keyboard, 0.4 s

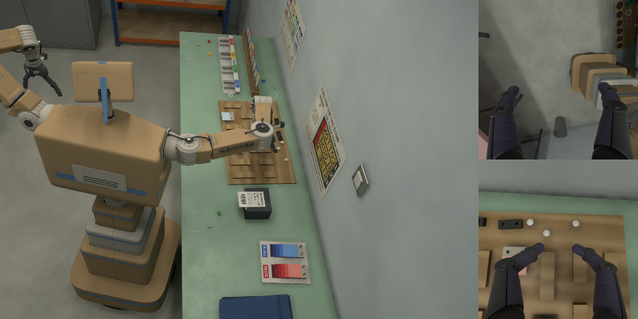R 392 1450 1219, 49 87 4, 10 -1 -99, 45, tips 0 -31 146, 0 31 147. L -659 1294 1271, 0 100 0, 99 0 -16, 126, tips 0 75 146, 0 -74 147. Base. Camera 1528, 12 79 60, 99 -15 0

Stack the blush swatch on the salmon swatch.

R> a24 f15 w76 q1 L> a1
